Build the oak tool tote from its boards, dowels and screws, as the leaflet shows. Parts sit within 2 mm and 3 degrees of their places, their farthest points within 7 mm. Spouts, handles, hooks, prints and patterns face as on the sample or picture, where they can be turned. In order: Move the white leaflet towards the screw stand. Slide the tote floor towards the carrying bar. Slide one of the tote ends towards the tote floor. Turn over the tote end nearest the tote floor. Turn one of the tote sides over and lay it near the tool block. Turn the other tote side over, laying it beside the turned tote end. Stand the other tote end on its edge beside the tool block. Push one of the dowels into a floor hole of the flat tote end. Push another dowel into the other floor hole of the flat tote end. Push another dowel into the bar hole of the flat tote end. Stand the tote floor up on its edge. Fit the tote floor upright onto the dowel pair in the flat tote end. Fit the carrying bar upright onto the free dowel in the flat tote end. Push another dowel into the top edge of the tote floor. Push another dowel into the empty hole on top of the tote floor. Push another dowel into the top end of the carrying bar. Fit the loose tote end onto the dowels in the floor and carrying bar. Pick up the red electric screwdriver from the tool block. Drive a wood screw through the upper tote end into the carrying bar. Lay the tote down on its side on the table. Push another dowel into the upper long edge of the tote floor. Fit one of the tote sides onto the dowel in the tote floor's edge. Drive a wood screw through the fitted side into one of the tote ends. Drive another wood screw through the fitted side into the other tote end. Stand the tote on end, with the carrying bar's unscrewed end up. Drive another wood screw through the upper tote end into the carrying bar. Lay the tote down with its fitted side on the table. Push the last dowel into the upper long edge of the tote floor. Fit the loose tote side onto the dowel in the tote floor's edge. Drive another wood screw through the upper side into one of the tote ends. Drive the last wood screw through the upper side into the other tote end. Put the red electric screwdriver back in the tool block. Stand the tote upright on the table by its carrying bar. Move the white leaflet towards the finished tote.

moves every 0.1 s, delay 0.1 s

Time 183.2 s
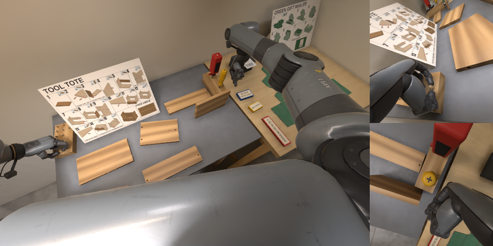C562 R564636376512552415491585551000t523544580i524547624m506544575r487540567e568567318 L349668299503600504436505423003t517469608i525442609m506456575r487460567e385593218 E491562

Lt500497500i500501500
L500500500t500496500
Lt500495500i500499499
Lt500499499i500504498
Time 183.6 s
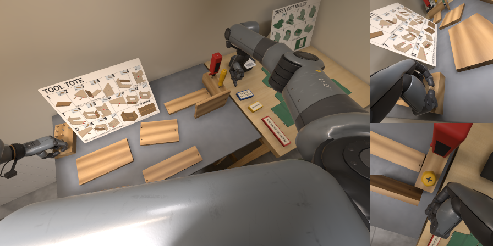C562 R564636376512552415491585551000t523544580i524547624m506544575r487540567e568567318 L349668299503600504436505423000t518466608i525444610m506456575r487460567e385593218 E491562

Lt500497497i499508496m500500497r500500498
Lt501494496i499511494r500500497
Lt501494497i499508496m500500497r500500497
Lt501497499i500504498m500500497r500500497
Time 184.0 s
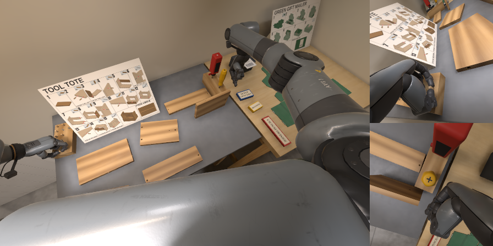C563 R564636376512552415491585551000t523544580i524547624m506544575r487540567e568567318 L350668299503600504436505423000t517465607i525447608m506456572r487460565e385593218 E491562

Lt501498499i500503498m500500497r500500497
Lm500500497r500500497
Lm500500497r500500497
Lm500500497
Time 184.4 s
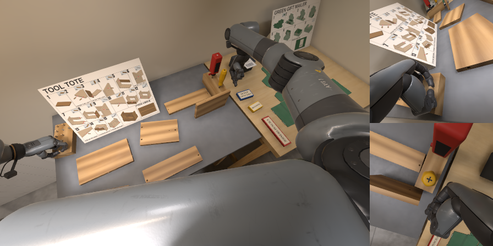C562 R564636376512552415491585551000t523544580i524547624m506544575r487540567e568567318 L350668299503600504436505423000t517465607i525447609m506456569r487460561e385593218 E491562

L500499500
L500497500t502496499i500504498m500499498r500499499
L500494500
L500490499
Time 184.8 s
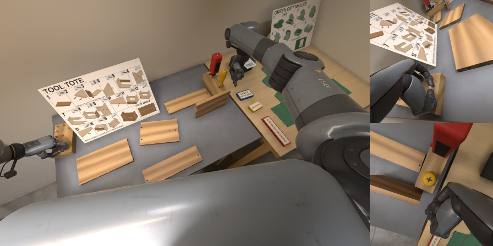C563 R564636376512552415491585551000t523544580i524547624m506544575r487540567e568567318 L349667299503600504436505423000t517465607i525447609m506456566r487460559e385593218 E491562

L500487499t501496499m500500499r500499499
L500485500
L500486501
L500492500
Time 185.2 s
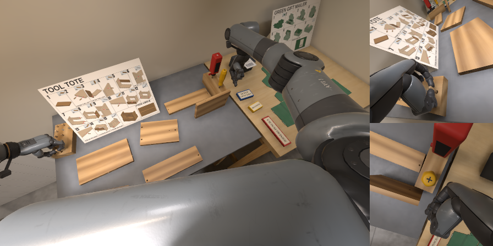C562 R564636376512552415491585551000t523544580i524547624m506544575r487540567e568567318 L350662299503600504436505424000t517465607i525447609m506455564r487458558e384592216 E491562

hold
hold
L501498500
L506490502500498500500
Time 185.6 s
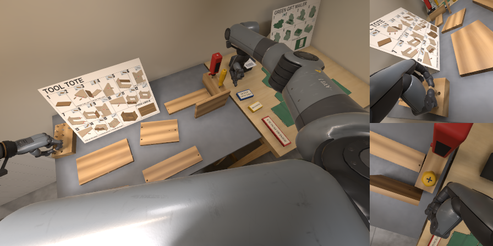C563 R564636376512552415491585551000t523544580i524547624m506544575r487540567e568567318 L350660299503600504436505424000t517465607i525447609m506455564r487458558e384591215 E491562

L513481505500497500500
L524479509500495500500
L532482512500494500500
L536484514501493500500
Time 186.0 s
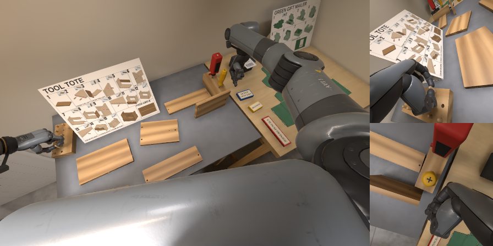C562 R564636376512552415491585551000t523544580i524547624m506544575r487540567e568567318 L357653301503600504440505420000t517465607i525447609m506455564r487458558e384590210 E491562

L538486515501493500500
L539489515500492500500
L538492515500492500500
L539495515500492500500r500499499
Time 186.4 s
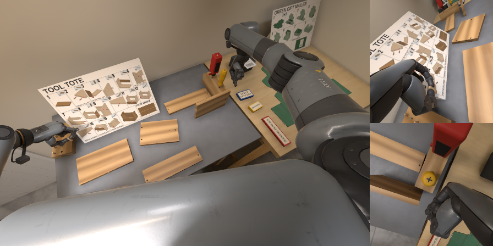C562 R564636376512552415491585551000t523544580i524547624m506544575r487540567e568567318 L373647308502600504450505414000t517465607i525447609m506455564r487458558e387590204 E491562

L539498515500492500500
L540500515500492500500
L540500515500493500500
L540500516500493500500
